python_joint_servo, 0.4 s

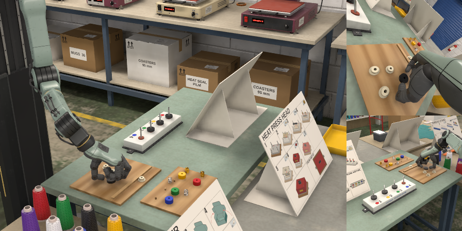R joints 32 8 81 35 -76 -71, 541 -142 13, 0 0 -100, 82 57 0, 25, tips 22 25 129, 22 87 131, 8 52 89, -13 48 80. Torso joints 836. Base. Camera 1587 -1248 988, -52 74 -43, 82 57 -2
arm.servo_j([0.551, 0.142, 1.420, 0.606, -1.319, -1.240])
arm.gripper.move(0.025)
arm.move_thumb(0.022, 0.025, 0.129)
arm.move_index(0.022, 0.087, 0.131)
arm.move_middle(0.008, 0.052, 0.089)
arm.move_ring(-0.013, 0.048, 0.080)
torso.move(0.836)
base.move(0.000, 0.000, 0.000)

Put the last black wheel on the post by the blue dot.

arm.servo_j([0.551, 0.145, 1.393, 0.609, -1.298, -1.254])
arm.move_thumb(0.022, 0.026, 0.129)
arm.move_middle(0.008, 0.053, 0.089)
